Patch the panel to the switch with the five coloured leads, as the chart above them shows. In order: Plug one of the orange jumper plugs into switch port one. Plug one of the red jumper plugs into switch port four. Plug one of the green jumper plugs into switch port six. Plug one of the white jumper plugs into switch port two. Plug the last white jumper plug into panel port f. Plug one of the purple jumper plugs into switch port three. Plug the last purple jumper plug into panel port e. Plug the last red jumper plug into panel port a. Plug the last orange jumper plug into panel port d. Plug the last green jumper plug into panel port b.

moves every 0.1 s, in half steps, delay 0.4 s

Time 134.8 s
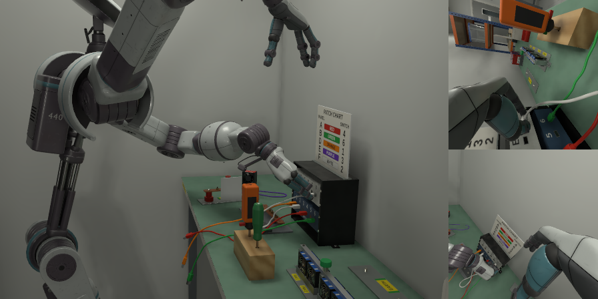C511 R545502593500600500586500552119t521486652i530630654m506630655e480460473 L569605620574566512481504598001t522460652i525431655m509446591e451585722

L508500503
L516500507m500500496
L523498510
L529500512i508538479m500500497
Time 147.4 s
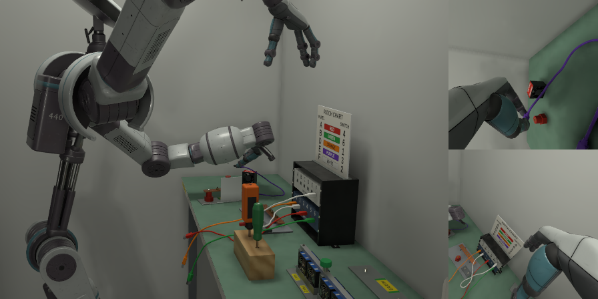C511 R545502593500600500586500552119t521486652i530630654m506630655e480460473 L520613769437569534456504410000t521456653i524428655m509444579e432603723

L517382484501518504500e538468498
L517384484501518502500e537464500
L517382484502520499500t504476491i505525489e539460501
L516384485502520499500t503483494i503519493m500500499e539458501
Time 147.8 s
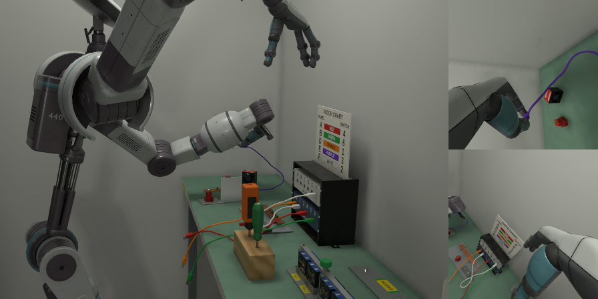C511 R545502594500600500586501552119t521486652i530630654m506630655e480460473 L523589766441568544444505417000t521455653i524428655m509444579e437601720

L516384485501518502500t503488497i502513496e541452501
L516382487500518500500e543446500
L517382484500518500500e543442500
L516384485502518499500t503487496e541440501
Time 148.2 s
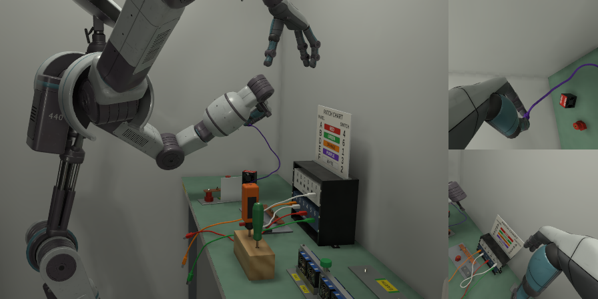C511 R545502593500600500586501552119t521486652i530630654m506630655e480460473 L527566763447567552434506425000t521455653i526428655m509444579e445594720

L516384485502518499500t503484495i502516494m500500501e540436499
L514388481500520500500t503487496i502514496e539438495
L506404472500520500500t503486495i502515495e537458481
L492426458500522500500t503483494i503518494e538486461
